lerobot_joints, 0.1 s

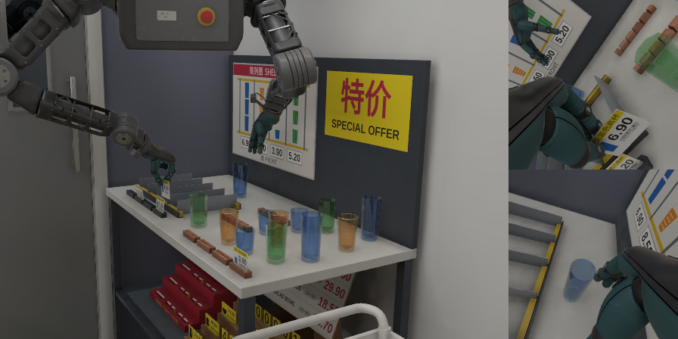R joints -58 2 17 138 32 -54 -11, 195 -283 189, -13 21 -97, 99 -2 -14, 96, tips 15 -12 123, 21 106 124, 4 106 125, -13 107 122. L joints -15 49 -79 121 -48 -33 29, 86 43 120, 36 -4 -93, -21 97 -12, 0, tips 15 -39 124, 24 -52 125, 6 -52 125, -10 -43 56. Torso joints 645. Base. Camera -1637 226 519, 94 -26 -20, -26 -96 1
{"right_j1.pos": -58.3, "right_j2.pos": 2.3, "right_j3.pos": 16.9, "right_j4.pos": 137.7, "right_j5.pos": 32.4, "right_j6.pos": -54.2, "right_j7.pos": -10.6, "right_grip.pos": 100, "right_thumb_x.pos": 15.0, "right_thumb_y.pos": -12.0, "right_thumb_z.pos": 123.1, "right_index_x.pos": 21.1, "right_index_y.pos": 105.7, "right_index_z.pos": 124.2, "right_middle_x.pos": 4.0, "right_middle_y.pos": 106.3, "right_middle_z.pos": 125.3, "right_ring_x.pos": -12.5, "right_ring_y.pos": 106.7, "right_ring_z.pos": 121.6, "left_j1.pos": -15.3, "left_j2.pos": 49.5, "left_j3.pos": -78.8, "left_j4.pos": 121.1, "left_j5.pos": -48.2, "left_j6.pos": -33.5, "left_j7.pos": 29.2, "left_grip.pos": 0, "left_thumb_x.pos": 14.9, "left_thumb_y.pos": -39.3, "left_thumb_z.pos": 124.0, "left_index_x.pos": 24.1, "left_index_y.pos": -51.6, "left_index_z.pos": 125.3, "left_middle_x.pos": 5.9, "left_middle_y.pos": -51.9, "left_middle_z.pos": 125.4, "left_ring_x.pos": -9.9, "left_ring_y.pos": -43.0, "left_ring_z.pos": 55.6, "t1.pos": 645.2, "forward.pos": 0.0, "left.pos": 0.0, "turn_left.pos": 0.0}

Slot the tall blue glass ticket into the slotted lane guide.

{"right_j1.pos": -58.3, "right_j2.pos": 2.3, "right_j3.pos": 16.9, "right_j4.pos": 137.7, "right_j5.pos": 32.4, "right_j6.pos": -54.2, "right_j7.pos": -10.6, "right_grip.pos": 100, "right_thumb_x.pos": 14.9, "right_thumb_y.pos": -12.0, "right_thumb_z.pos": 123.1, "right_index_x.pos": 21.1, "right_index_y.pos": 105.6, "right_index_z.pos": 124.2, "right_middle_x.pos": 3.9, "right_middle_y.pos": 106.3, "right_middle_z.pos": 125.3, "right_ring_x.pos": -12.6, "right_ring_y.pos": 106.7, "right_ring_z.pos": 121.6, "left_j1.pos": -6.9, "left_j2.pos": 52.2, "left_j3.pos": -77.8, "left_j4.pos": 122.2, "left_j5.pos": -35.0, "left_j6.pos": -30.7, "left_j7.pos": 24.6, "left_grip.pos": 0, "left_thumb_x.pos": 16.0, "left_thumb_y.pos": -49.2, "left_thumb_z.pos": 120.5, "left_index_x.pos": 22.3, "left_index_y.pos": -47.1, "left_index_z.pos": 123.6, "left_middle_x.pos": 5.3, "left_middle_y.pos": -46.3, "left_middle_z.pos": 122.3, "left_ring_x.pos": -9.9, "left_ring_y.pos": -42.6, "left_ring_z.pos": 55.9, "t1.pos": 645.1, "forward.pos": 0.0, "left.pos": 0.0, "turn_left.pos": 0.0}
